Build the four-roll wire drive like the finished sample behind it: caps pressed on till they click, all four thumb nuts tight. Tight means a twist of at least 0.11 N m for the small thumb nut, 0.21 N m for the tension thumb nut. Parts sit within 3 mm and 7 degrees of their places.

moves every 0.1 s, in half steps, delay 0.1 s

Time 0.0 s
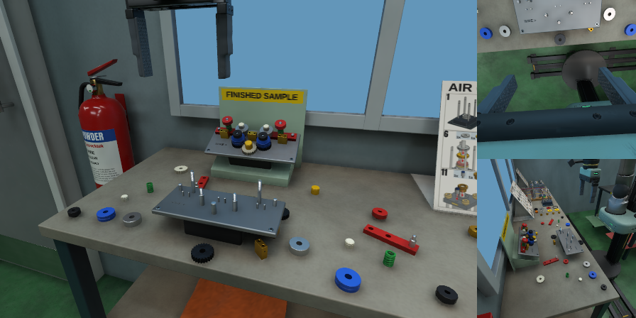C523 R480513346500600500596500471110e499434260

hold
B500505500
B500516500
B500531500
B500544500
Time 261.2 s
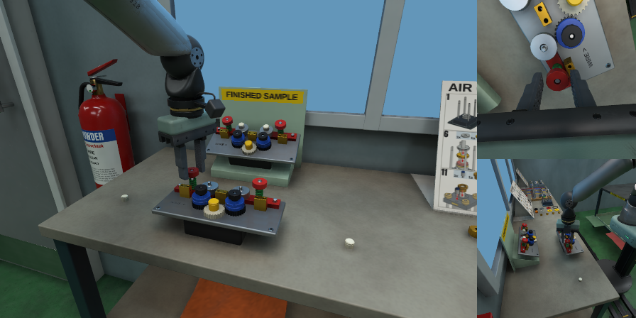C523 R474567377500600500445500417036e436460311

R500500500500394500500
R500500500500394500500
R500500500500394500500
R500500500500394500500
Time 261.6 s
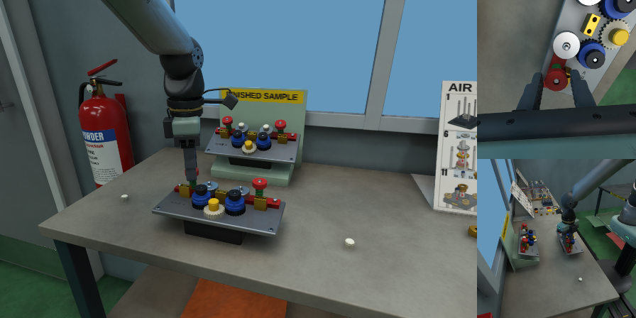C523 R474567377500600500524500403036e444456309

R500500500500394500500
R500500500500394500500e530490496
R500500500500394500500
R500500500500394500500
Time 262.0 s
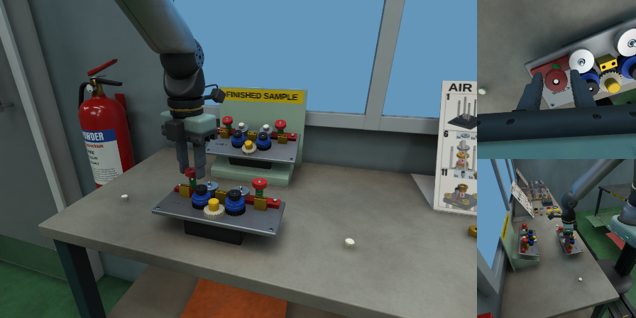C523 R474567377500600500587500451036e452453308

R502500499500394500500
R500500500500394500500
R500500500500394500500
R500500500500394500500
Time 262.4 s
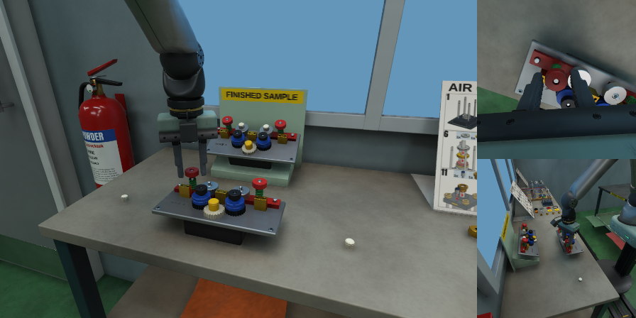C523 R474567377500600500595500531036e460451308

R500500500500394500500e524498498
R500500500500394500500
R498500501500392500500
R500500500502394499500
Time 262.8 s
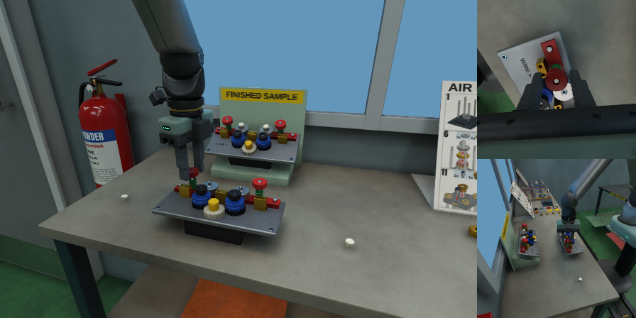C523 R474567377500600500542500591036e466451307

R500500500502394499500
R500500500500394500500
R500500500500396500500
R500500500500408500500
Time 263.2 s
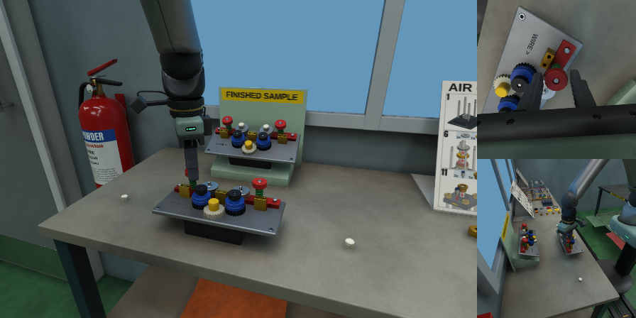C523 R474567377500600500462500592036e474451306

R500500500500428500500
R500500500500460500500
R500500500500486500500
hold
